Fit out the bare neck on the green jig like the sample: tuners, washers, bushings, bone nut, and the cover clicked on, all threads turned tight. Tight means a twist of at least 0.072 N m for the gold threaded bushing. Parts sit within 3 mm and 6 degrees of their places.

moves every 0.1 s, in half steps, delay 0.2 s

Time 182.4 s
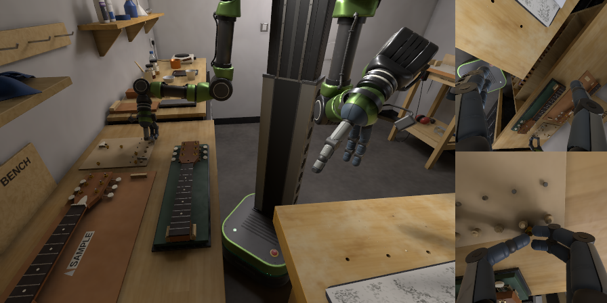C534 R410635475509600501502498600001t500490629i512510632m488507630e492579496 L559572344477596483423471443126t500575645i512426647m488426647e589579429

hold
R502480502
R502456502
R502420502
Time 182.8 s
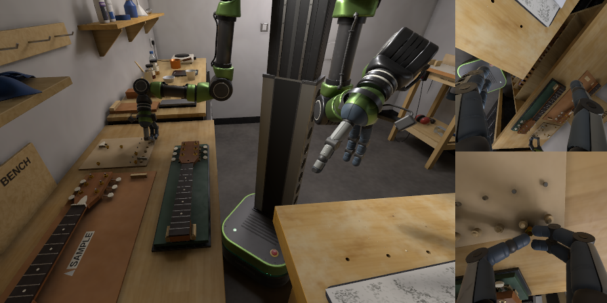C534 R410635475509600501502498600001t500490629i512510632m488507630e492579496 L559572344477596483423471443126t500575645i512426647m488426647e589579429

R508396499500496500500
R539404482500484500500
R574430467500470500500
R607462451500458500500
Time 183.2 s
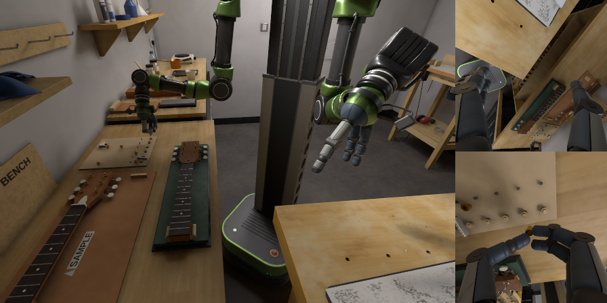C534 R411621475508600502500498600001t500490630i512510632m488507630e492579496 L558572344477596483423471443126t500575645i512426647m488426647e589579429

R622482446500452500500
R630492442498448504500
R630496442496448508500
R630496442494446508500
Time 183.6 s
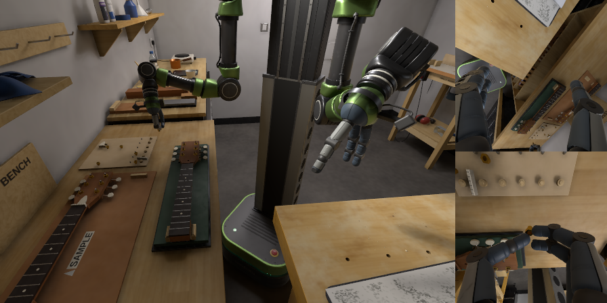C534 R429617466507600504476498597001t500490630i512510632m488507630e504579497 L559572344477596483423471443126t500575645i512426647m488426647e589579429

R624498446496450504500
R599506456500458498500
R570516468502472494500
R537520482504484492500
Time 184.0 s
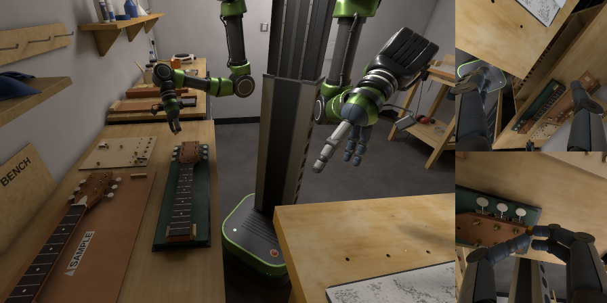C534 R448617457502600504451498587001t500490630i512510632m488507630e516578503 L559572344477596483423471443126t500575645i512426647m488426647e589579429

R516520493
R504514498502498494500
R502510502
hold
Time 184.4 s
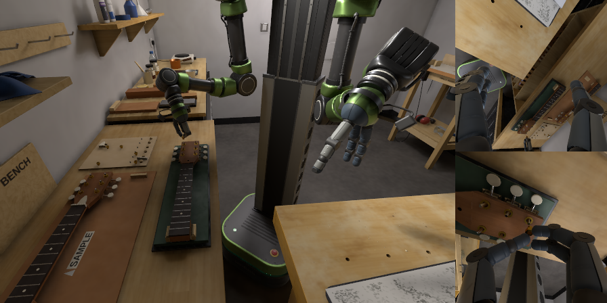C534 R453619455505600506445498583001t500490630i512510632m488507630e516578505 L559572344477596483423471443126t500575645i512426647m488426647e589579429

hold
hold
hold
hold
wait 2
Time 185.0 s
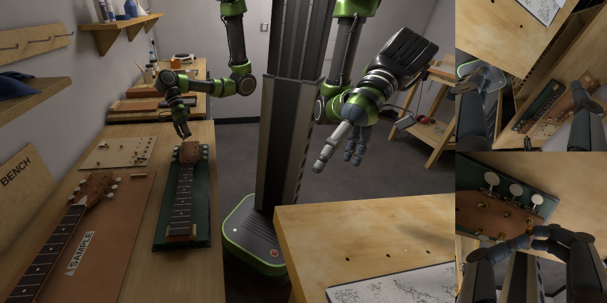C534 R453620455506600506445498583001t500490630i512510632m488507630e516578505 L559572344477596483423471443126t500575645i512426647m488426647e589579429

R500500500500500494500
R498502500501500488500
R496502498501500484500
R496504500501500482500
R496504500501500486500
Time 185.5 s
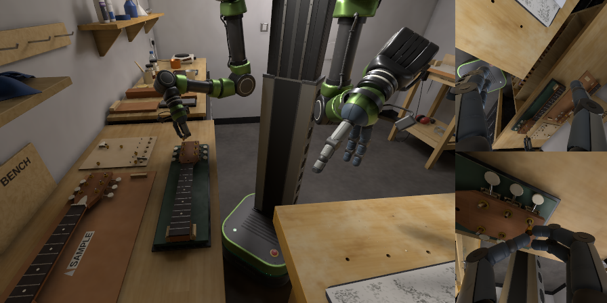C534 R453621455511599506445501583001t500490630i512510632m488507630e513578503 L559572344477596483423471443126t500575645i512426647m488426647e589579429

R498504500
R500506502
R502506502
R502508502
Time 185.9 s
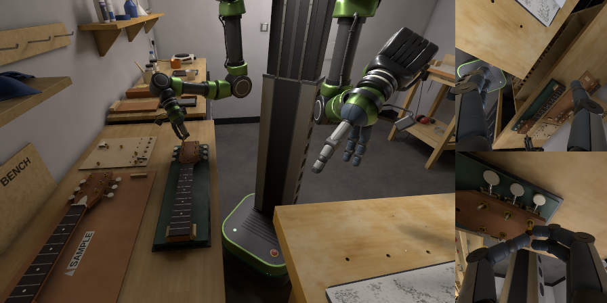C534 R452621454517598507445504583001t500490630i512510632m488507630e511579502 L558572344477596483423471443126t500575645i512426647m488426647e589579429

R502508502
R500510502
R500510502
R500512502
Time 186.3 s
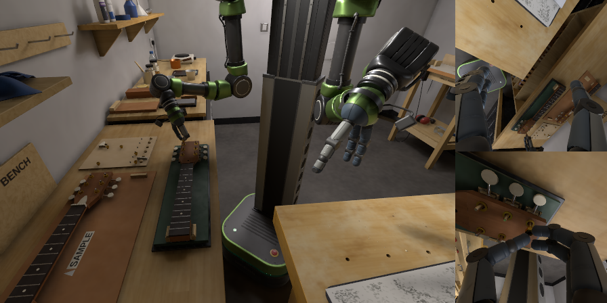C534 R452623455517598507445504583001t500490630i512510632m488507630e511579502 L559572344477596483423471443126t500575645i512426647m488426647e589579429

R502512502
R502512502
R502510502
hold
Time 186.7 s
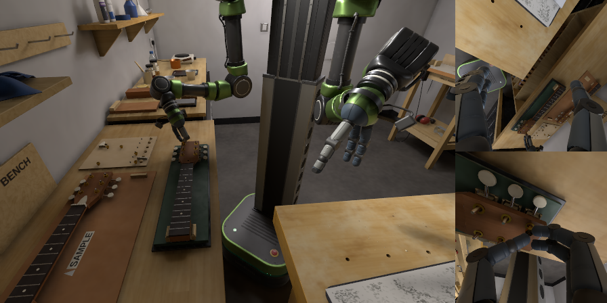C534 R452625455517598507445504583001t500490630i512510632m488507630e511579502 L559572344477596483423471443126t500575645i512426647m488426647e589579429

hold
hold
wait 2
Rt500501500i500498499
Rt500501500i500499500
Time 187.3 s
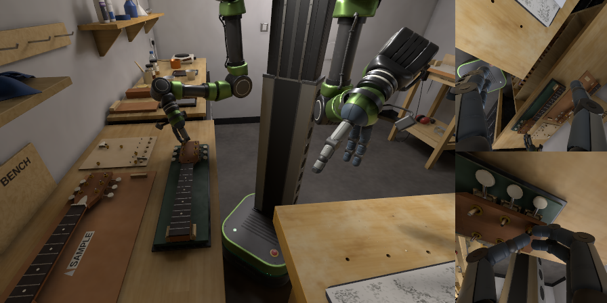C534 R452626455517598507445504583001t500490630i512510632m488507630e511579502 L559572344477596483423471443126t500575645i512426647m488426647e589579429

Rt500498500i500502500m500502500
Rt500497500i500503500m500503500
Rt500495500i500505500m500505500
Rt500496500m500506501
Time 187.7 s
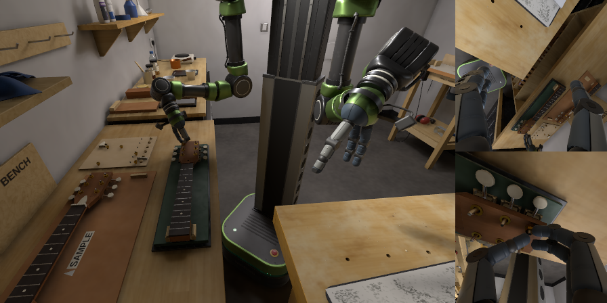C534 R452626455517598507445504583002t500489630i512510632m488507630e511579502 L559572344477596483423471443126t500575645i512426647m488426647e589579429

Ri500503499
Ri500501499m500503500
Rm500502500
hold
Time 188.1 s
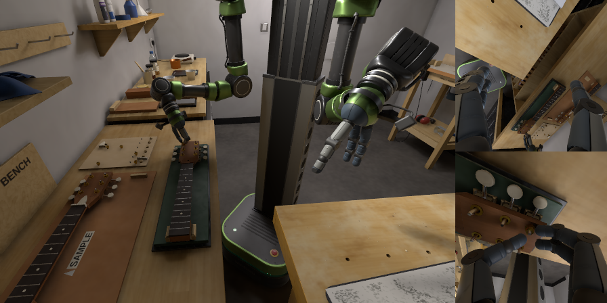C534 R452626455517598507445504583013t500485630i512515631m488514631e511579502 L559572344477596483423471443126t500575645i512426647m488426647e589579429

R500492502498500502500
R500476502494500508500
R482464497491504511500
R451460489489510513500
R413468476495518510500
R384480467504524502500
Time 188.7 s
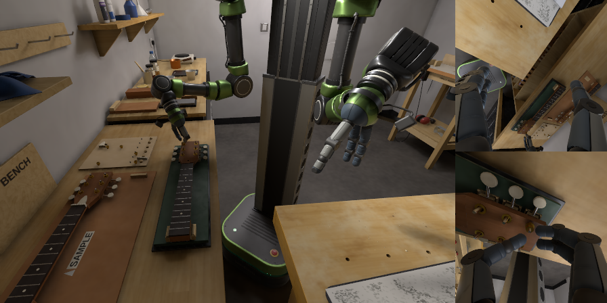C534 R451622454513599504445504584013t500485630i512515631m488515631e511579502 L559572344477596483423471443126t500575645i512426647m488426647e589579429

R364488461508528497500
R356492461510530495500
R354494461508530497500
R358494461504530502500
